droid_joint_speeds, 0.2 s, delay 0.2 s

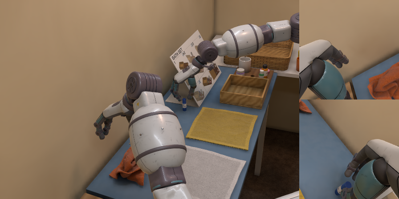R joints -32 115 61 99 93 -43 9, 801 -370 885, 0 0 -100, 91 42 0, 28, tips 22 34 153, 30 82 155, 6 84 154. L joints 109 39 -48 101 52 -98 44, 837 186 1034, 0 0 -100, -100 0 0, 119, tips 22 14 152, 30 -130 154, 6 -130 154. Torso joints 300. Camera 343 943 1693, 38 -77 -50, -91 -40 -8

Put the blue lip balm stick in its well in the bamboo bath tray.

[-0.01, -0.01, -0.01, 0.00, 0.00, 0.01, 0.00, 0.76, 0.000, 0.000, 0.000, 0.000, 0.000, 0.000, 0.000, 0.000, 0.000, 0.00, 0.00, 0.00, 0.00, 0.00, 0.00, 0.00, 0.00, 0.000, 0.000, 0.000, 0.000, 0.000, 0.000, 0.000, 0.000, 0.000, 0.000]
